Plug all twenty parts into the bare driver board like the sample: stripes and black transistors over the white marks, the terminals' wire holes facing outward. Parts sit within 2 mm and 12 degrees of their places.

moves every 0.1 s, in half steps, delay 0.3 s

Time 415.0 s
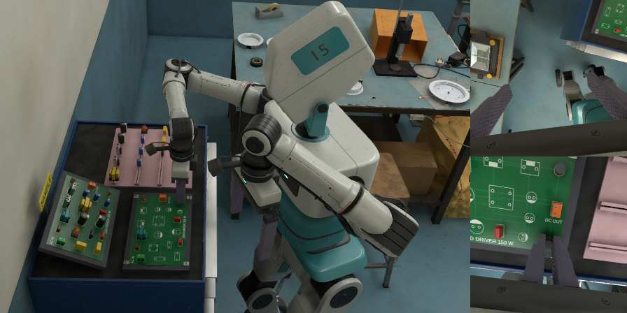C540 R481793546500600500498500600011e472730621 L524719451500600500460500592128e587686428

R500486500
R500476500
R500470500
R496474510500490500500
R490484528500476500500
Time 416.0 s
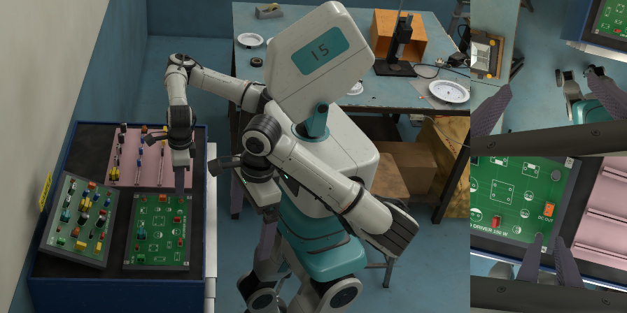C540 R478786553500600500478500598020e475729627 L524719450500600500460500592128e587686428

R463500602500412500500
R465500602501412502500
R467502592503418501500
R472506579503430501500
R480506552500454500500
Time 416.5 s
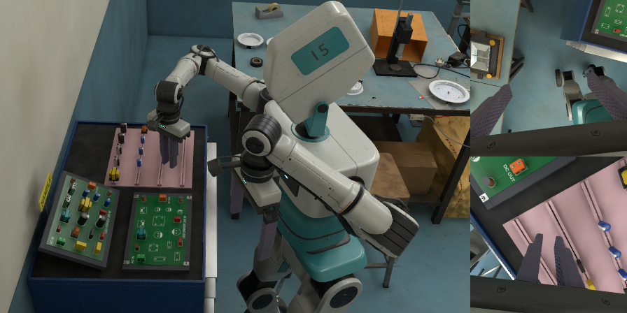C540 R468786581501600499414501550020e491734652 L524719451500600500460500592128e587686428

R489504526500476500500
R495502509503490501500
hold
hold
R502500499500500500500
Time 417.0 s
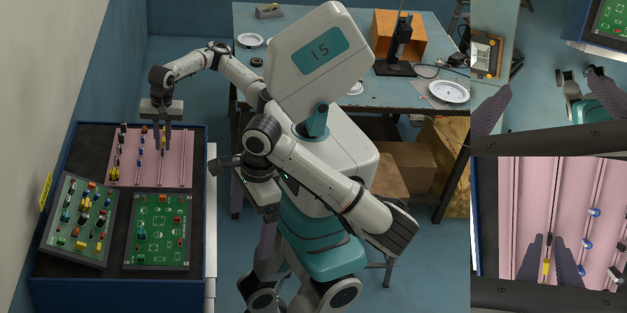C540 R462787599500600499400500499020e502736661 L524719451500600500460500592128e587686428

R502502499
R500508500
R500516500
R500520500
R500520500
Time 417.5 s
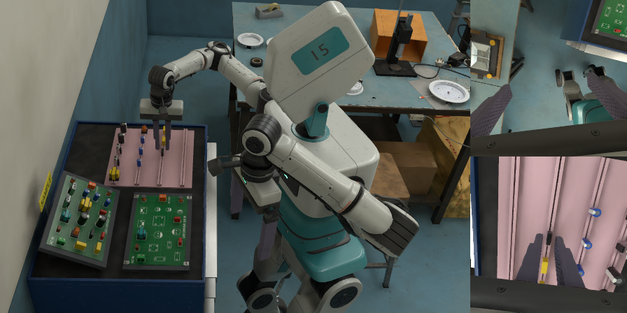C540 R462787599500600500400500497020e502736661 L524719451500600500460500592128e587686428

R500518500
R500512500
R500506500
hold
hold
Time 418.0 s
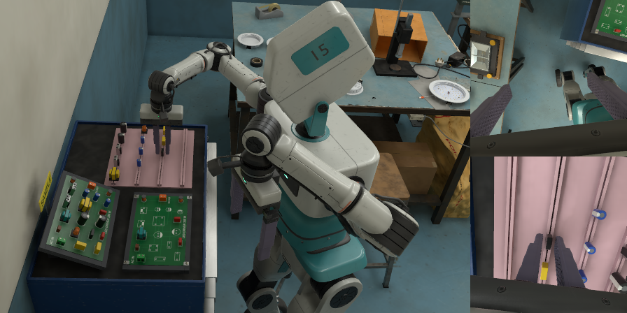C540 R462792599500600500400500497020e503736661 L524719451500600500460500592128e587686428

R500500500500500500480
hold
hold
hold
hold
hold
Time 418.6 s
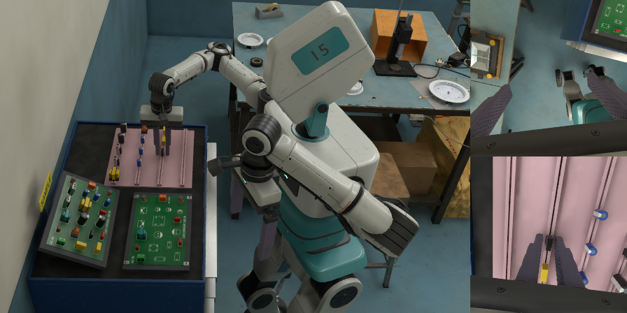C540 R462793599500600500400500497014e503736661 L524719451500600500460500592128e587686428

R500498500
R500490500
R500480500
R502468495
R502462484
R505470461e470486476
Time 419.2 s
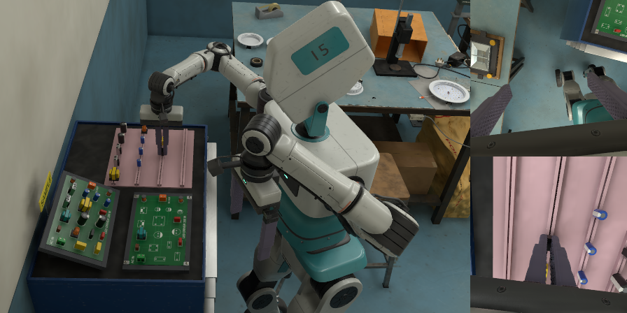C540 R462792599500600500400500497007e503736661 L524719451500600500460500592128e587686428

R509482433e454484463
R513492406e438484446
R515498385e425490425
R518498377e425486410
R518500377e433490407
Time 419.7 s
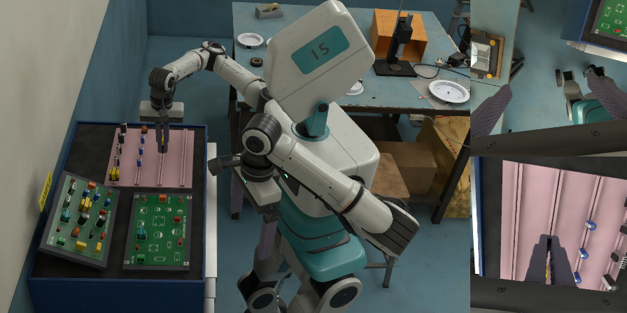C540 R463784591500600500400500498007e496734656 L524719451500600500460500592128e587686428

R517500376e440490399
R517502376
R516500378
R518500377
R517500376
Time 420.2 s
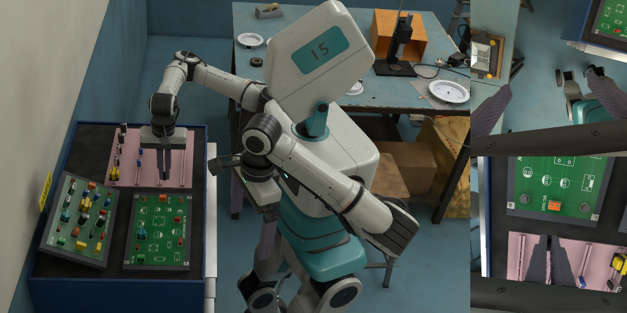C540 R468784557500600501400500498007e476730630 L524719451500600500460500592128e587686428

R515500376
R516504383
R515510392
R511516417
R505520446
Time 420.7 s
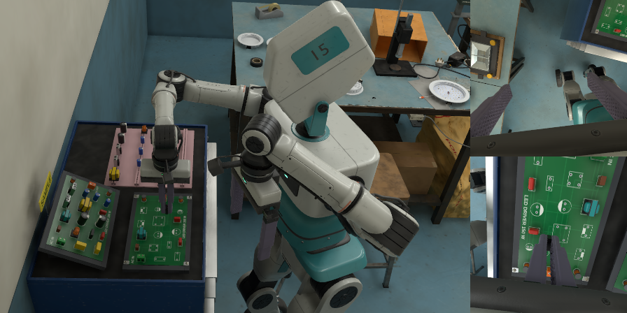C540 R472784523501600501400501498007e468728597 L524719451500600500460500592128e587686428

R502520473
R499516492
R499508498
hold
hold
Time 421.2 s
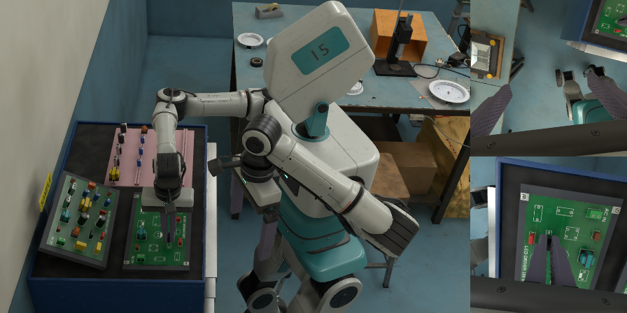C540 R475788503500600501400500498007e471729578 L524719451500600500460500592128e587686428

R501504502
R501508502
R500512500
R500512500
R502512499
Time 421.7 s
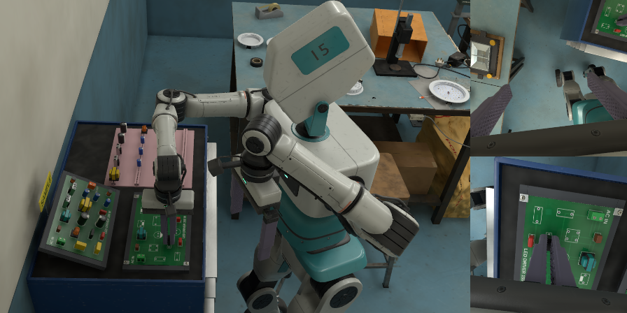C540 R476790503500600500400500497007e471730578 L524719451500600500460500592128e587686428

R502510499
hold
hold
R500502500500500500516
hold
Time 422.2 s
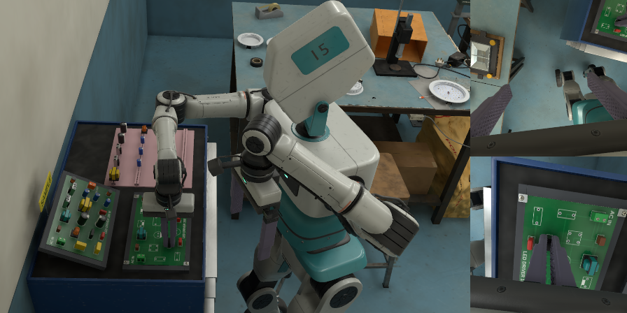C540 R476793503500600500400500497007e470731578 L524719451500600500460500592128e587686428

hold
hold
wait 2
R500494500
R500484500
R499474503
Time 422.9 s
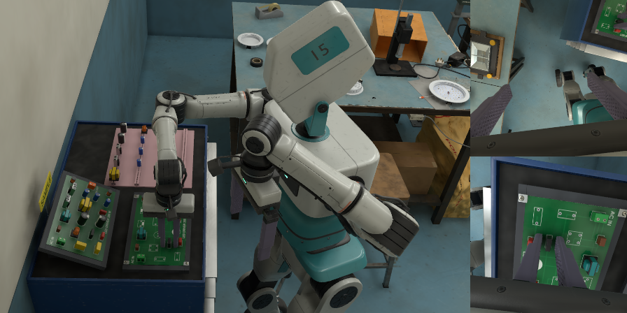C540 R476793503500600500400500497023e470732578 L524719451500600500460500592128e587686428

R499464509
R495466530e496476528
R492478558
R488488585
R487496608
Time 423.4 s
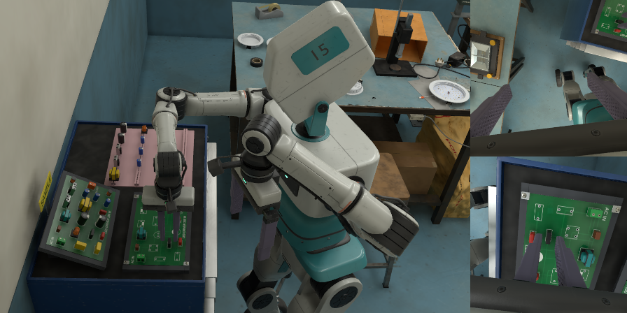C540 R476786505500600500400500497023e471729578 L524719451500600500460500592128e587686428

R486500621
R485500624
R485500624
R485502625
R485502625
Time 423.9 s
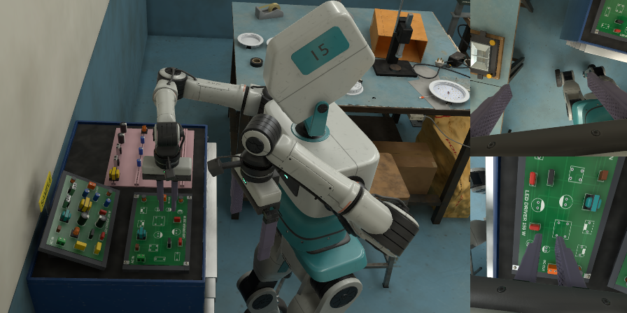C540 R472784532499600500400499497023e469728603 L524719451500600500460500592128e587686428

R485500624
R483500624
R484500626
R485500624
R485500624
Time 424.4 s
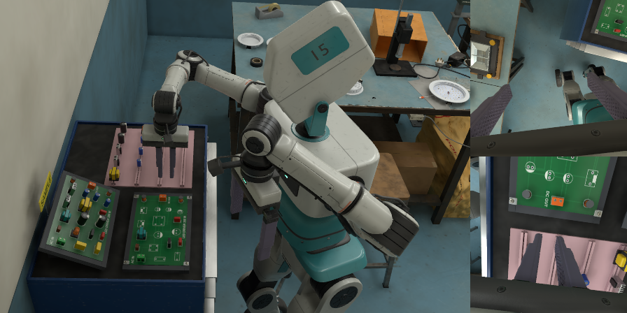C540 R468784567499600499400499497023e479732637 L524719451500600500460500592128e587686428

R485500619
R485502615
R487508594
R491512567
R494512537
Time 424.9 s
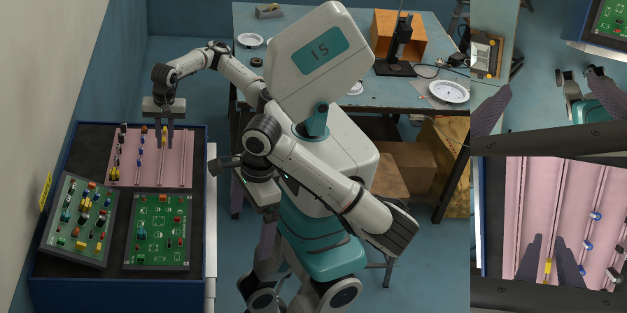C540 R463784601500600499400500497023e502735660 L524719451500600500460500592128e587686428

R496510517
R500508504
R500504500
R499500498500500500500
hold
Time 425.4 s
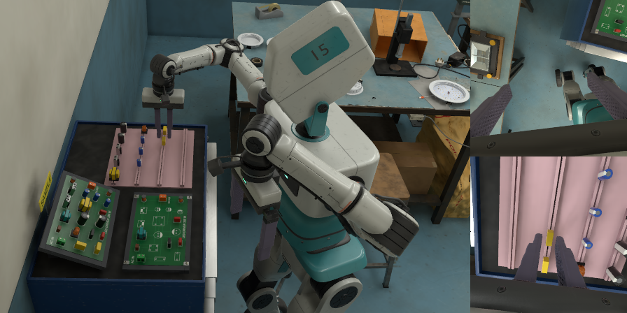C540 R462787614500600500400500497023e513736667 L524719451500600500460500592128e587686428

hold
R498508501
R497516499
R497520499
R500520500
R500516500
R500510500
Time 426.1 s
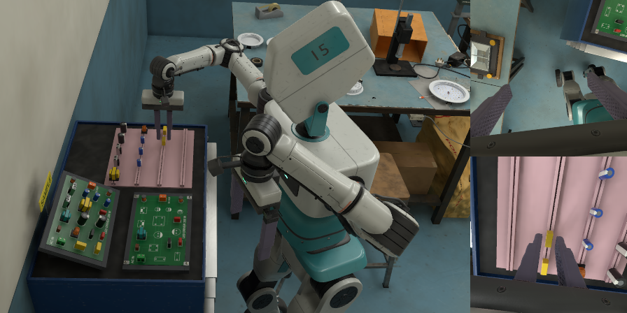C540 R461789614500600500400500497023e513736667 L524719451500600500460500592128e587686428

R500506500
hold
hold
hold
R500500500500500500477
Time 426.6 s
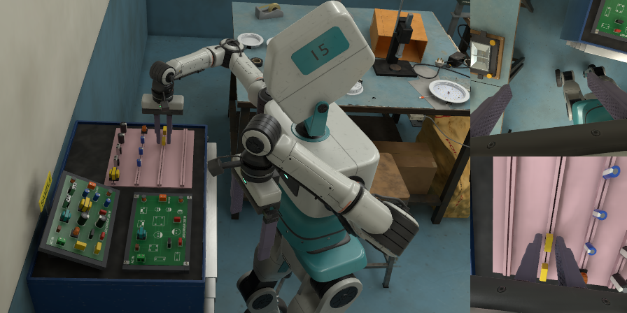C540 R461793614500600500400500497023e513736667 L524719451500600500460500592128e587686428

hold
hold
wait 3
R500494500
R500482500
R501470497
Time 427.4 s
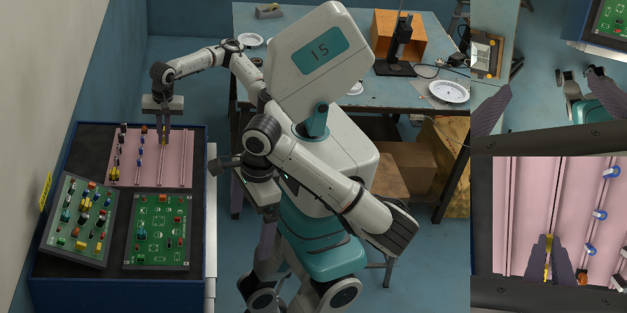C540 R461793614500600500400500497010e513736667 L524719451500600500460500592128e587686428

R501460491
R505462472
R509474444
R513486417
R517494395e432488452
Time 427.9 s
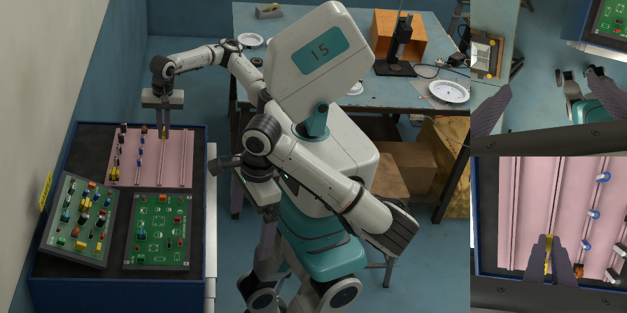C540 R461786612500600500400500497010e512736666 L524719451500600500460500592128e587686428

R520498383e426480442
R521500380
R520500381
R519500379
R521500379
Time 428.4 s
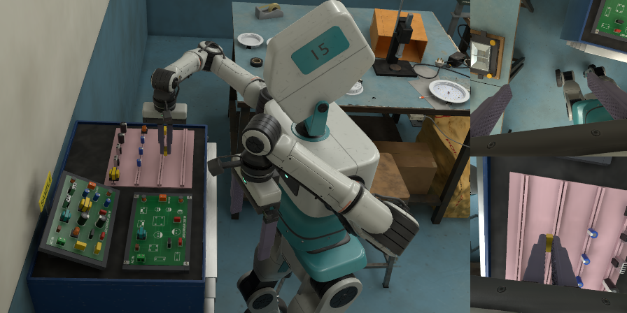C540 R466783586500600501400500497010e495733655 L524719451500600500460500592128e587686428

R521500380
R520500381e454484389
R519500379e463484385
R521500379e473488383
R521502380e484490383
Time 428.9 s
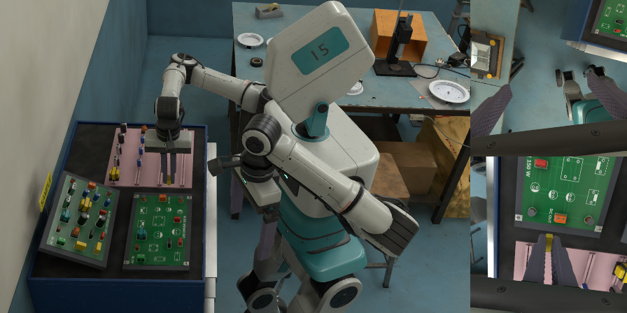C540 R472783552500600501400500497010e475730629 L524719451500600500460500592128e587686428

R520500381
R517498380
R518502382
R518508388
R513516408
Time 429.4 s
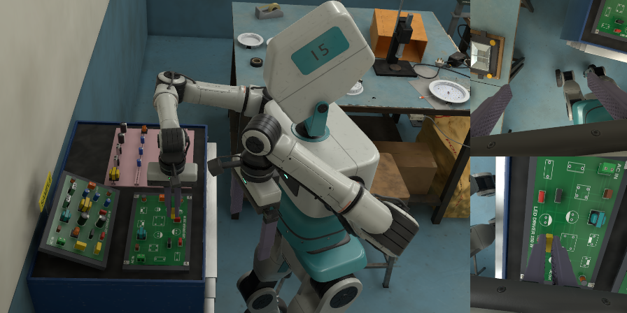C540 R477783519500600501400500497010e469726595 L524719451500600500460500592128e587686428

R508524436
R502524464
R498518486
R498512496
hold
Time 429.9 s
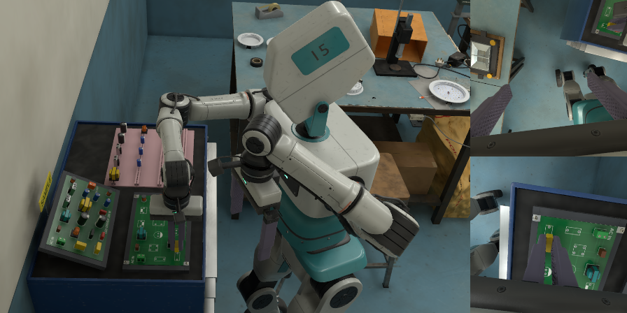C540 R482787494500600501400500497010e474727569 L524719450500600500460500592128e587686428

hold
hold
R503504501
R503508503
R503508501
R500508500
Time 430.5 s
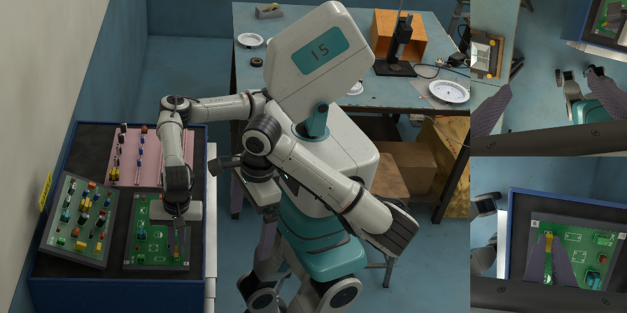C540 R481789493500600500400500497010e474728568 L524719451500600500460500592128e587686428

R500508500
R500508500
R500508500
R500508500
hold
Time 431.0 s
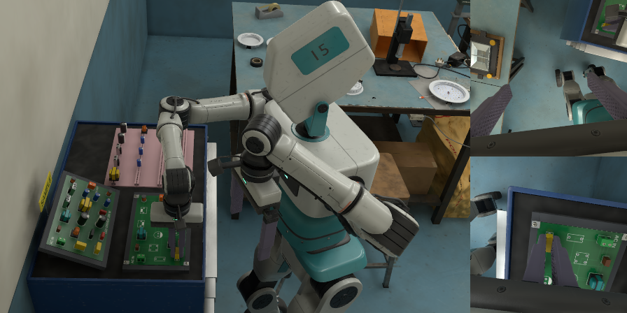C540 R482791493500600500400500497010e474730568 L524719451500600500460500592128e587686428

R500504500
hold
hold
R500504500500500500513
hold
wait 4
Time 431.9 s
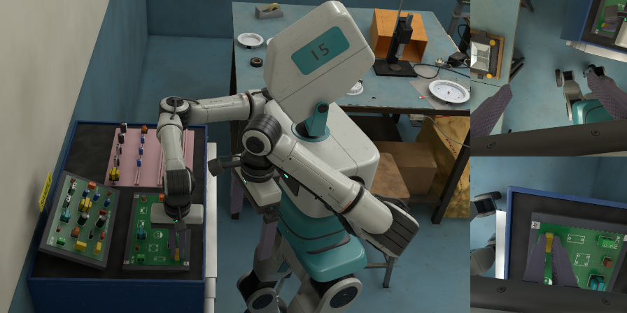C540 R482792494500600500400500497010e474730568 L524719451500600500460500592128e587686428

R500492500
R500482500
R498472501
R498466501
R498468512
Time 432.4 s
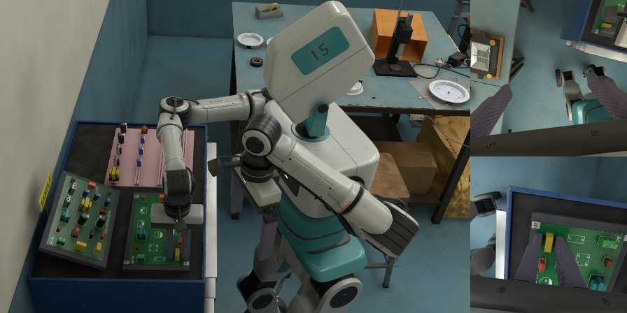C540 R482792494500600500400500497023e474730568 L524719451500600500460500592128e587686428

R497476529
R493488555
R487496583
R483500605
R482502618
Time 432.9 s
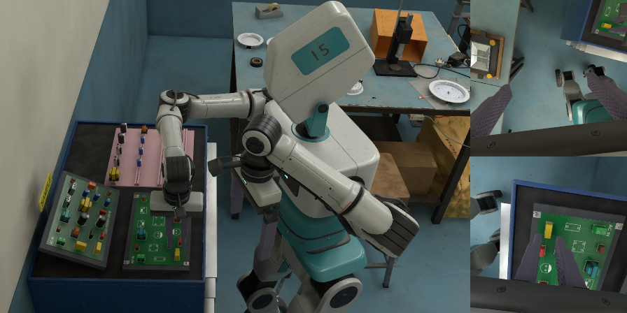C540 R481784498500600500400500497023e473726571 L524719451500600500460500592128e587686428

R482502623
R482500623
R481500621
R481500621e527504621
R482500623
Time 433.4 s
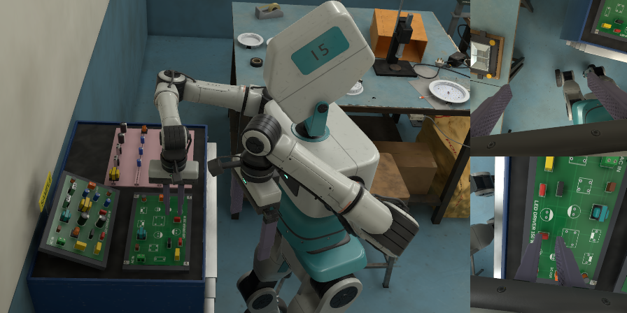C540 R476784529499600499400499497023e469728600 L524719451500600500460500592128e587686428

R482500623
R480500623
R479500621
R481500621
R481500621
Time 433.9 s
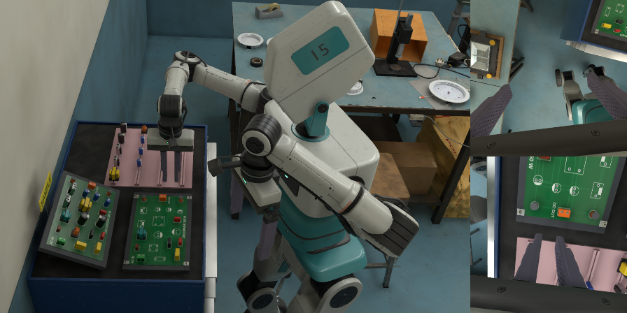C540 R471784562500600499400500497023e477731633 L524719451500600500460500592128e587686428

R481500621
R481500621
R481502621
R483504620
R483506609
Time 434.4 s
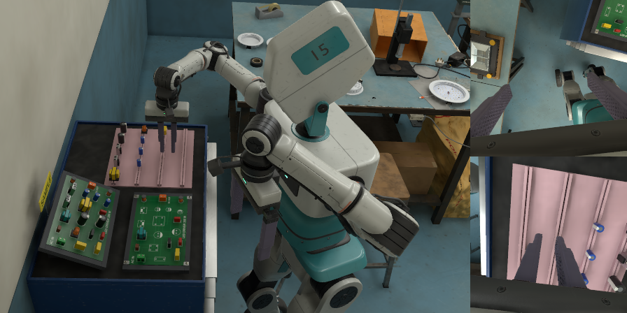C540 R466784596500600499400500497023e499734659 L524719451500600500460500592128e587686428

R485510593
R490514565e534506514
R493512535e516506508
R495506515e506504504
R500504504e501500502
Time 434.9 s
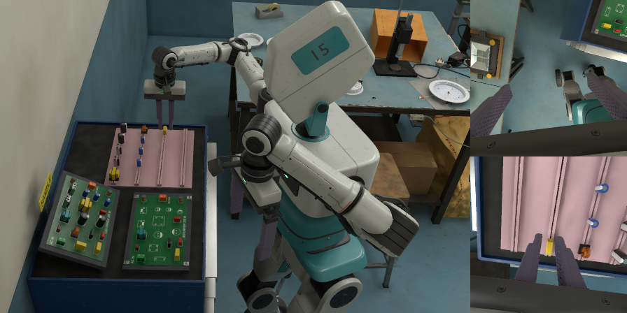C540 R462786625500600499400500497023e519736670 L524719451500600500460500592128e587686428

Re501500502
hold
hold
R499508498
R497516497
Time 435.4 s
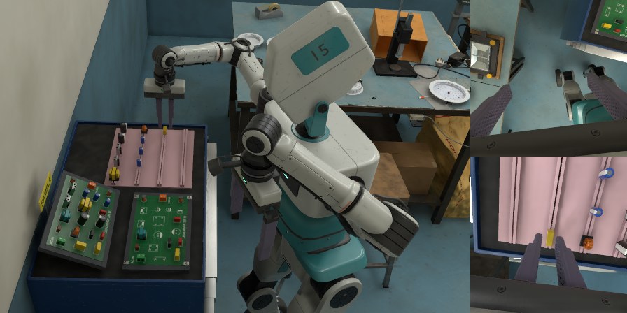C540 R461788629500600500400500497023e522737670 L524719451500600500460500592128e587686428

R497520499
R500520500
R500516500
R500510500
R500504500
R500502500
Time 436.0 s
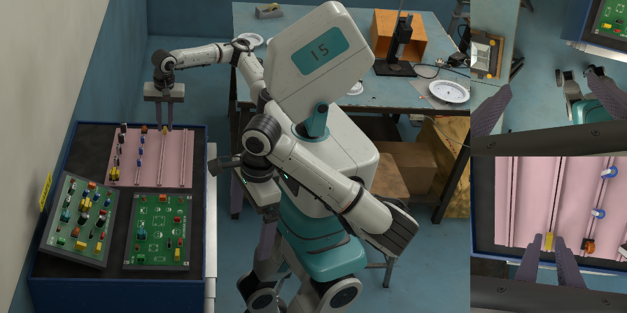C540 R461792628500600500400500497023e522737671 L524719451500600500460500592128e587686428

hold
hold
R500500500500500500477
hold
hold
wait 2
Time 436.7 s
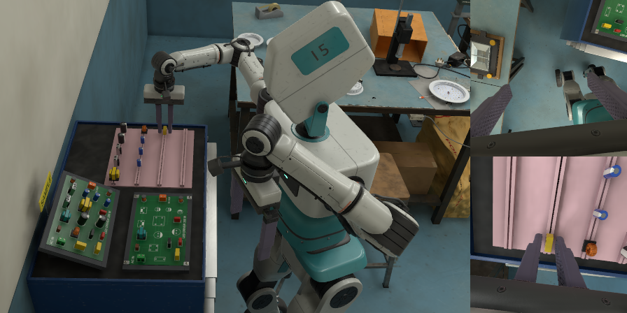C540 R461793628500600500400500497023e522737671 L524719451500600500460500592128e587686428

hold
R500498500
R500488500
R499476498
R501466493500498500500
R502460484500494500500
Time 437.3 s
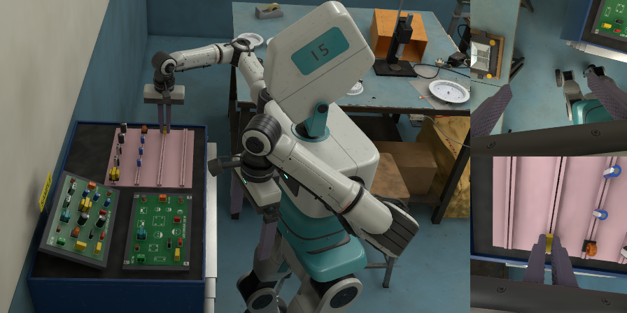C540 R461793628500600500400500497010e522737671 L524719451500600500460500592128e587686428

R502466458500486500500
R505478429500478500500
R507490402502468499500
R508498384499462498500
R507500378499460498500e421490451
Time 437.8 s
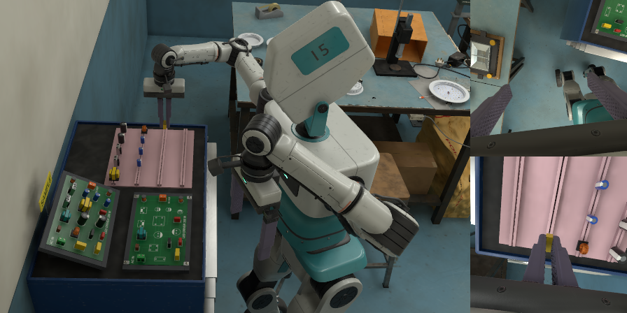C540 R461784624500600500400500492010e518736669 L524719451500600500460500592128e587686428

R507500378498460501500e419484441
R509500377498460501500
R509500377497460499500
R507500376497460499500
R507500376498460501500
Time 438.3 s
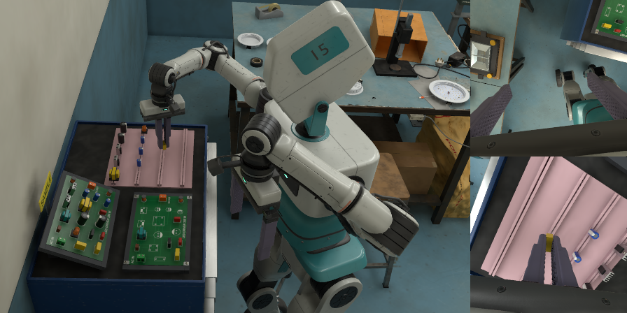C540 R463783593500600501409500458010e497734657 L524719451500600500460500592128e587686428

R509500377498460501500e440490399
R509500377498460501500e450484391
R507500378498460501500
R507500378498460501500
R509500377498460501500
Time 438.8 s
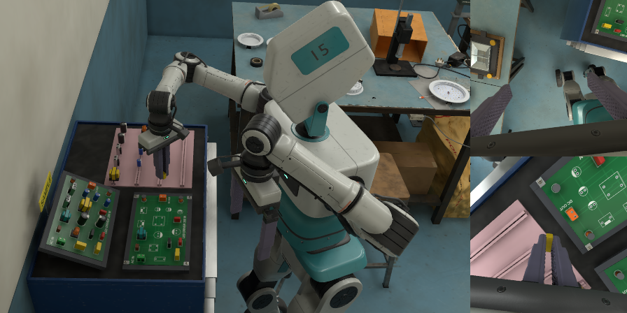C540 R466783558500600501432501427010e476731631 L524719451500600500460500592128e587686428

R507500376498460501500
R507500376498460501500
R507502378498460501500
R506506385498460501500
R505512394498464501500
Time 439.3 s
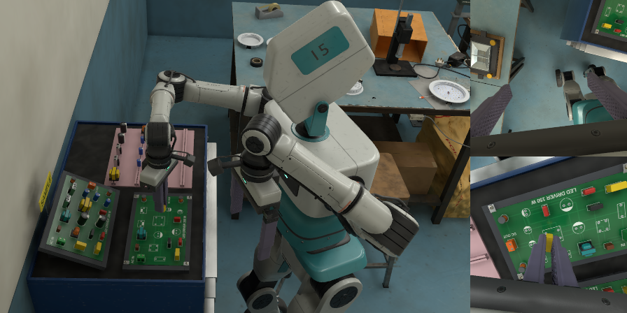C540 R468783524501600501465501406010e468729597 L524719451500600500460500592128e587686428

R504520420496474502500
R500526448497484503500
R498524475498492501500
R499516492
hold
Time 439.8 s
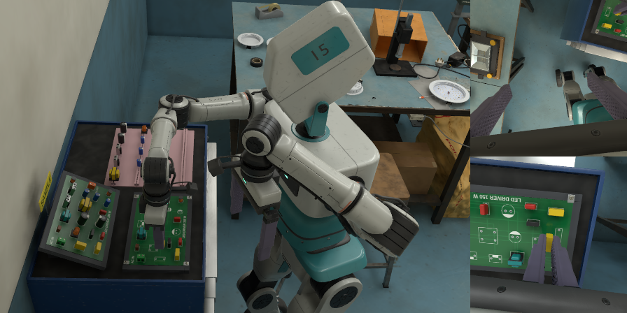C540 R470786494501600501499501400010e474729568 L524719450500600500460500592128e587686428

R498502501
hold
hold
R503504501
R503508503
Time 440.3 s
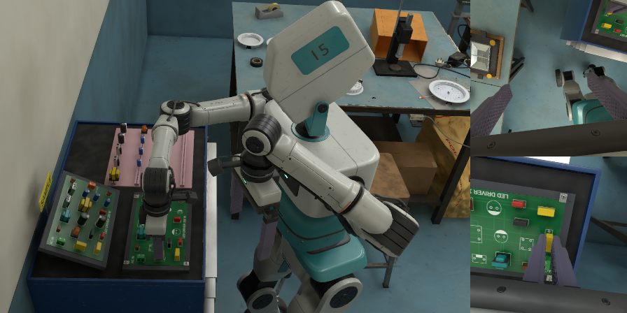C540 R470789491500600500502500400010e475731565 L524719451500600500460500592128e587686428

R501512502
R500514500
R500512500
R500508500
R500504500
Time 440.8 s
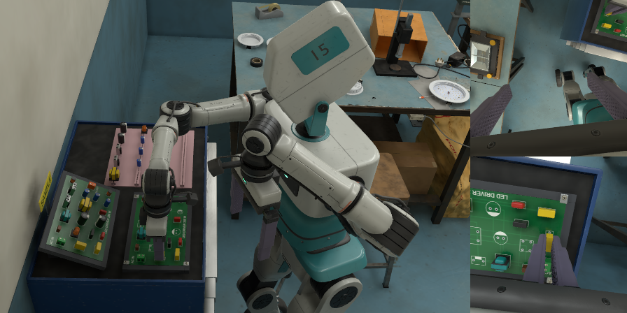C540 R470791491500600500502500400010e475732566 L524719451500600500460500592128e587686428

hold
hold
R500502500500500500516
hold
hold
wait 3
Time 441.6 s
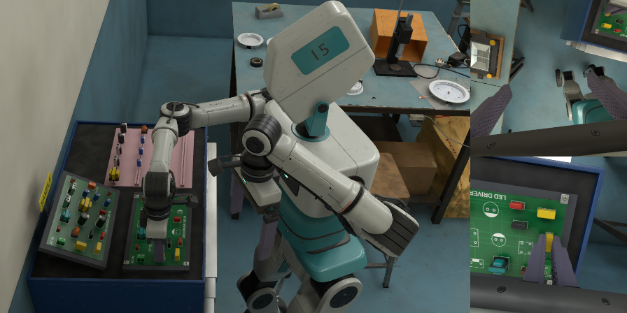C540 R470793491500600500502500400010e475733566 L524719451500600500460500592128e587686428

R500494500
R500484500
R500474500
R500468500
R498470512
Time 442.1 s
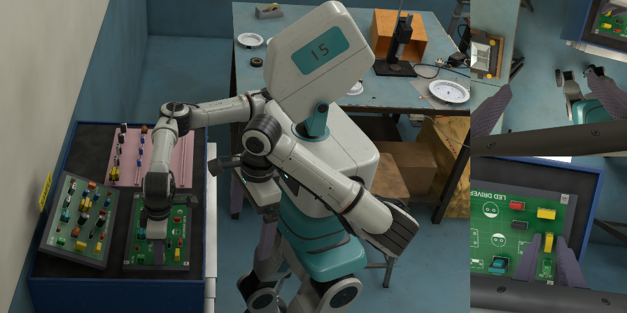C540 R470793491500600500502500400026e475733566 L524719451500600500460500592128e587686428

R493480529
R484492554
R476498584
R471500606
R468500615
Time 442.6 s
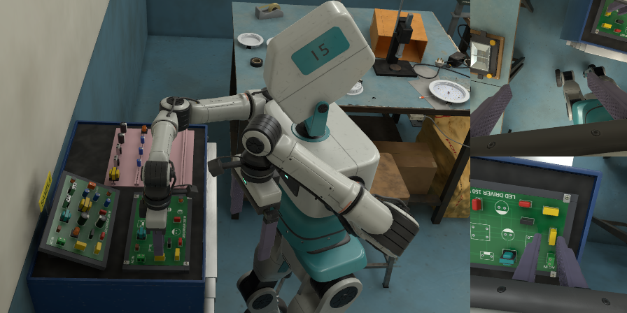C540 R470785494500600500502500400026e474729568 L524719450500600500460500592128e587686428

R468500620
R468500620502498499500
R468500620
R468500620
R466500621e527500606
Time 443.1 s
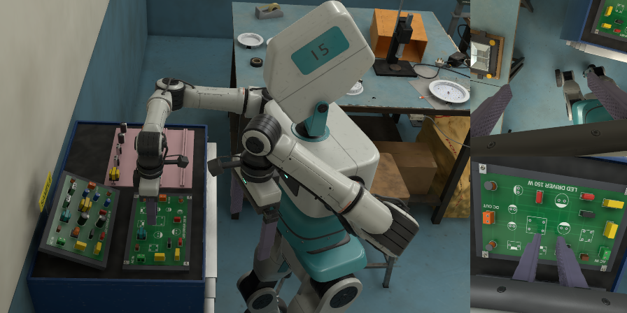C540 R462785522500600499502499400026e468731597 L524719451500600500460500592128e587686428

R466500621
R468500620
R470502619
R471504607
R475504591
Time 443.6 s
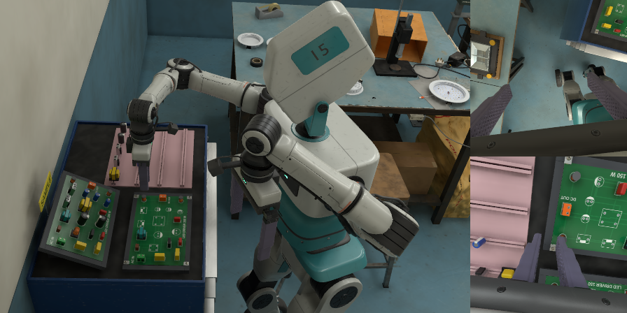C540 R452785556500600499503499400026e474732627 L524719451500600500460500592128e587686428

R481504564
R489504535
R495504515
R498502505
hold
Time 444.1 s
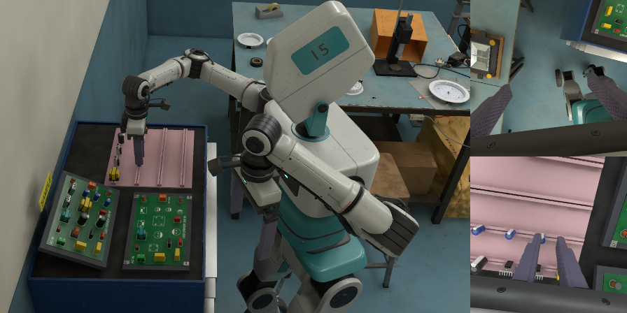C540 R445786583500600499503499400026e485734645 L524719451500600500460500592128e587686428

hold
R499508498
R497518499500502500500
R500522500
R500520500
